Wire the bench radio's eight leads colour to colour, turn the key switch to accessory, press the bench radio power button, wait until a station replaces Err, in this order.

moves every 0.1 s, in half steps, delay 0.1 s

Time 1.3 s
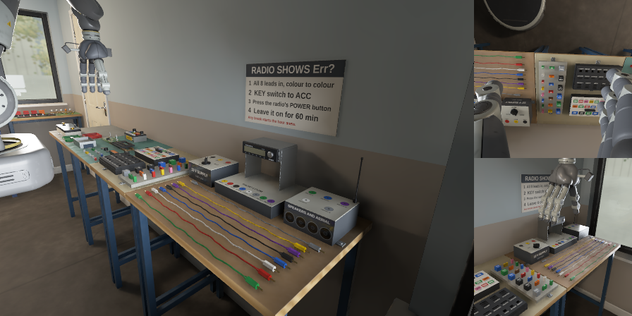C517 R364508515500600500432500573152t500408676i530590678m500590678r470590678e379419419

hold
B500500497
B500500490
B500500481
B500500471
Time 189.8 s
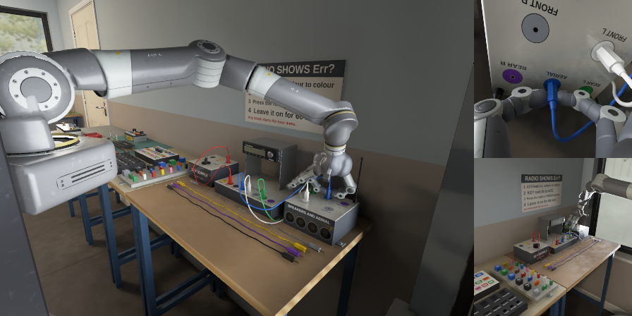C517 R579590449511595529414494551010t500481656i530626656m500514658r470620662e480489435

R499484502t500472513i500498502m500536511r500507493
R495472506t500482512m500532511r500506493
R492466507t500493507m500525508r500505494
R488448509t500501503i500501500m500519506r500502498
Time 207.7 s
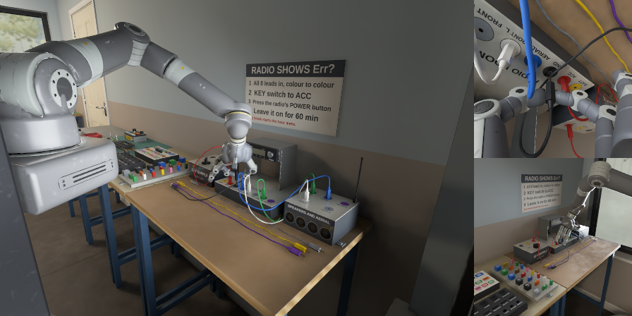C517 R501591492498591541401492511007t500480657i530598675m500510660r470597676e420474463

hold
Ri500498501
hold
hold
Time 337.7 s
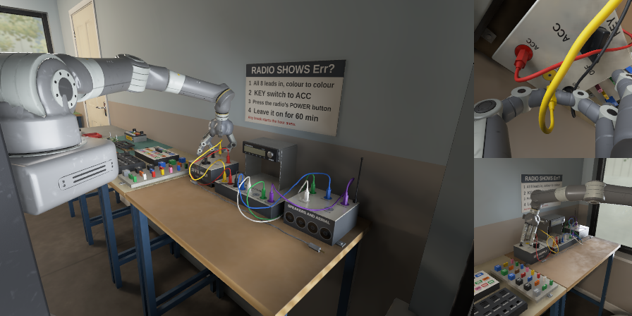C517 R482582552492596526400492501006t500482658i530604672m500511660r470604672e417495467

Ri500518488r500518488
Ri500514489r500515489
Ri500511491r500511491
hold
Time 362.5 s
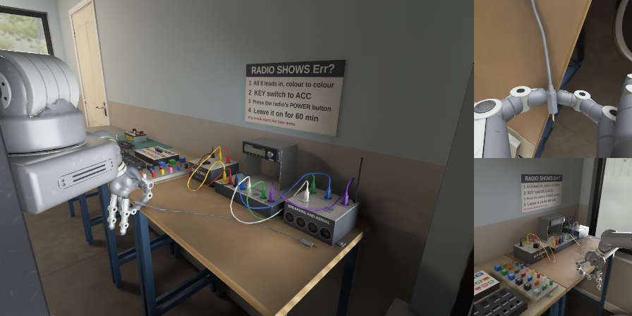C517 R413613469523591533448541425009t500481658i530614666m500513659r470615665e317515399

R500484487479554514500i500501500m500494497r500497502
R501486483475562516500t500505498i500500499m500493497r500495503e536408578
R502484481472566517500i500499500m500492497r500494504e548420582
R502486481472568517500t500506497i500495503m500491496r500493504e558432585
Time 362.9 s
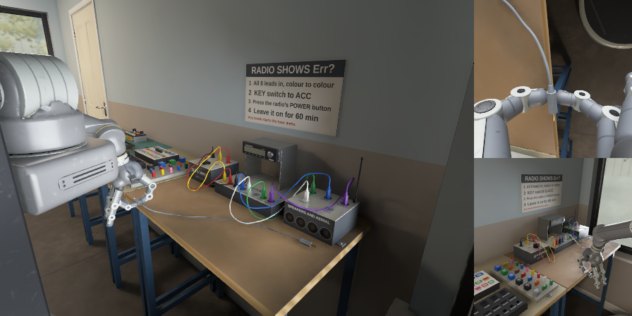C517 R413609465521597509418523448008t500481658i530612667m500513659r470609669e322496413

R503492480472568517500i500492505r500494504e566450585
R502498474471568518500t500506497i500492505r500495503e573466586
R500508470471568518500i500492505r500495502
R500518464471568518500i500493504r500498501
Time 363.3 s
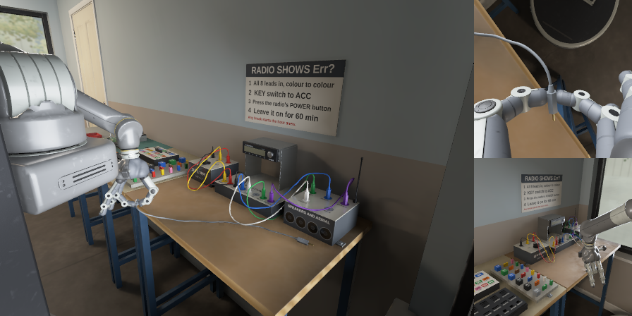C517 R412608459505598481400504494008t500481657i530605672m500513660r470602674e335484431

R501524463471568518500i500494503r500497501
R503526467472564517500r500496502e593508576
R505524481478554516500e587516564
R506524495483542512500i500497501r500497501
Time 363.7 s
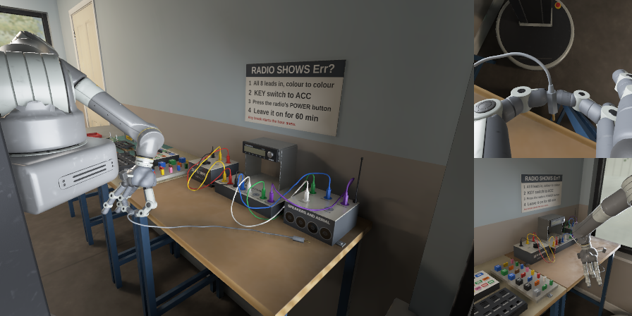C517 R412614451477590464412496546008t500481657i530598675m500513660r470597676e359484452

R506516499490524507500
hold
hold
R510500503496500502500
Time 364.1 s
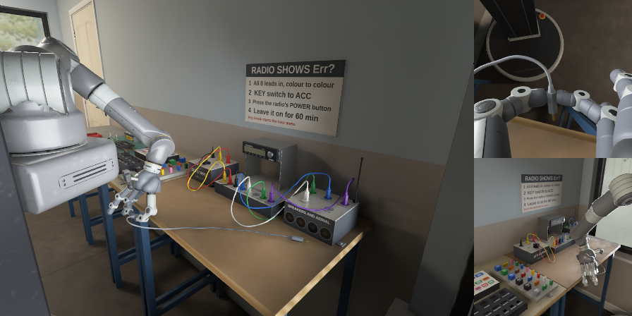C517 R412616451470588463417495556008t500481657i530595676m500513660r470595676e366486456

R524500508494500505500
R520492510503502502500
R510482510518504496500
R503478512526504492500
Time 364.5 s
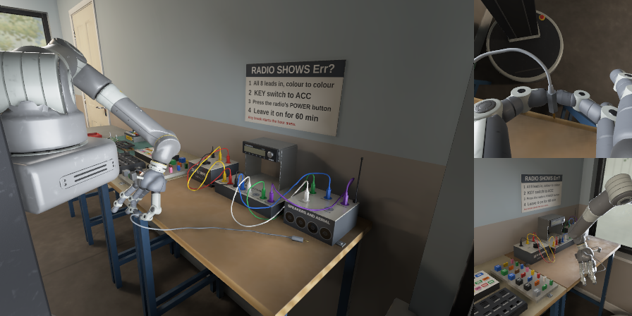C517 R416614453469589467418493557008t500482657i530595676m500513660r470595676e369484457

R505480514526502492500
R511484516525502494500e482474484
R511486516526504495500e487478487
R511488516528502493500
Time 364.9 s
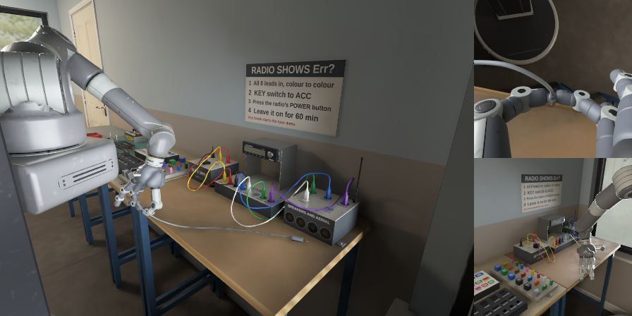C517 R418611457473595486419485557008t500482657i530595676m500513660r470595676e365478454

R515490514526502492500
R515494514525502494500
R512498514526502495500
R510500513526500495500
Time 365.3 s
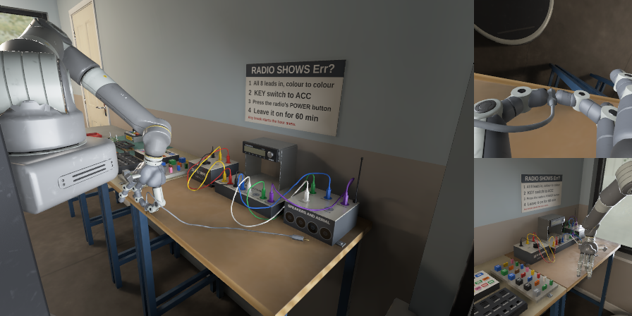C517 R421609460477597506419478554008t500482657i530595676m500513660r470595676e365474452

R509500512525500494500
R507498508
R505494504504500498500e492502497
R504482501
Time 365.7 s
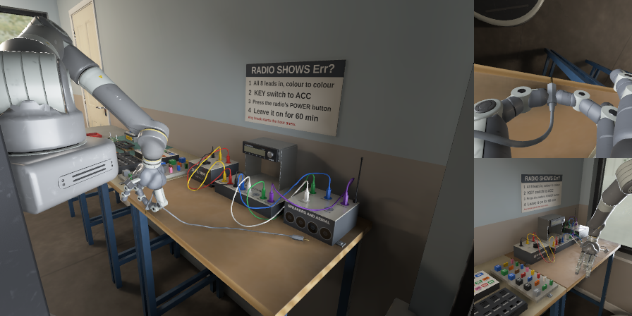C517 R422609462480597517418474551008t500482657i530595676m500513660r470595676e364474452

R510466497502498497500
R531444499505494496500
R554426501508490493500e514462491
R572416505509490492500e516464492
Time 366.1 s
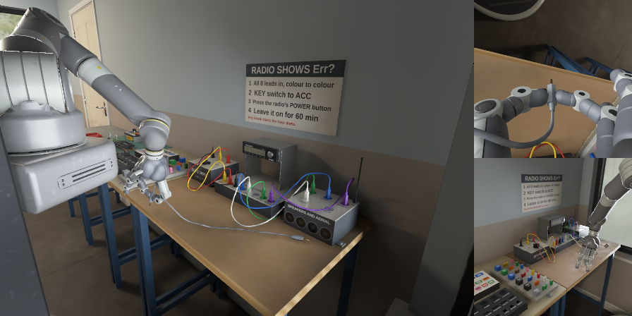C517 R427599462482596519416475548008t500482657i530595676m500513660r470595676e365469450

R578414507510488490500e524464495
R584416506509486489500e533468500
R591422506509488489500e542474504
R600442508510488490500e558490519
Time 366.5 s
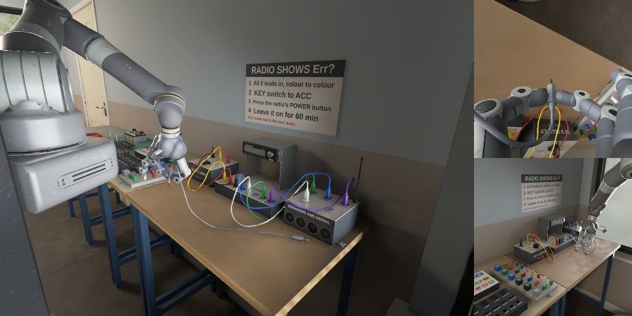C517 R448578464488596526409479536008t500482657i530595676m500513660r470595676e373459449

R608460507510488490500e575504530
R618474507509488489500e587510534
R612482505509488489500e588512530
R569490502e556508515
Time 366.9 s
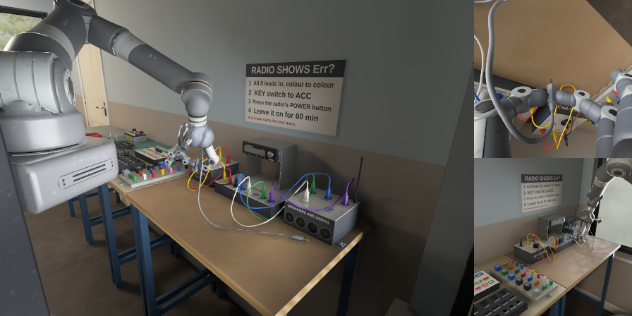C517 R472571466492595531405483526008t500482657i530595676m500513660r470595676e391460456

R520496500e515504504
R499498502501500498500e497502500
hold
hold
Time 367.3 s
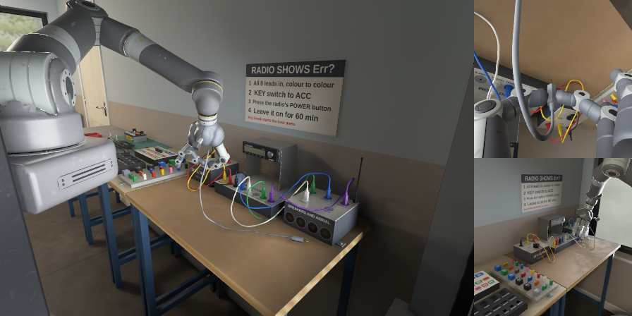C517 R475571466493594532404484525008t500482657i530595676m500513660r470595676e393461457

hold
R549492502504496495500
R602484505509490492500t500511495i500504498m500483490r500504498e586510516
R626482506510488490500t500517490m500474482e603514513
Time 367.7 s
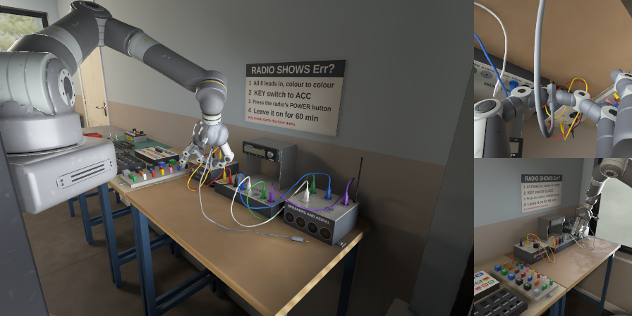C517 R486569467494593535403486521007t500482657i530596676m500513660r470596676e402462458

R625482505510488490500t500519489i500502499m500470479r500502499e604514506
R617486509509490492500i500499501m500470479r500499501e603518501
R613496513508492493500i500498501r500498501e598524497
R603518516505496494500t500519488i500497501r500497501e585532497
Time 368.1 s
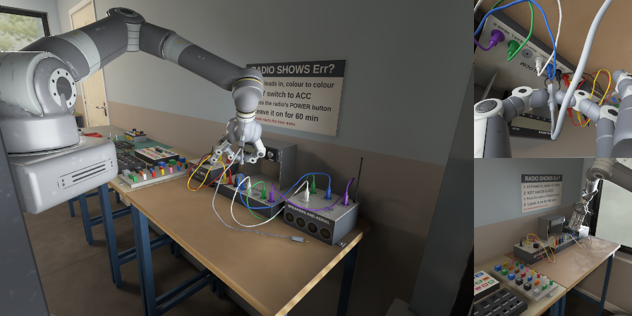C517 R513567469496591541401491512006t500483657i530597675m500512660r470597675e426466459

R581540516e571542499
R541562512e546550505
R511576506e521554511
R490572503
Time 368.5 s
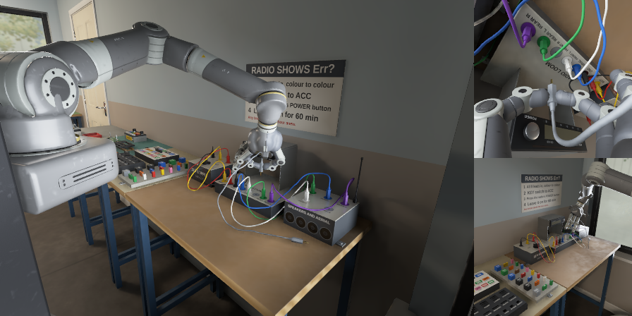C517 R524579471497591541401492511006t500483657i530595676m500513660r470595676e437476460

R479560501
R477544500
R483530502500500500500
R492516501
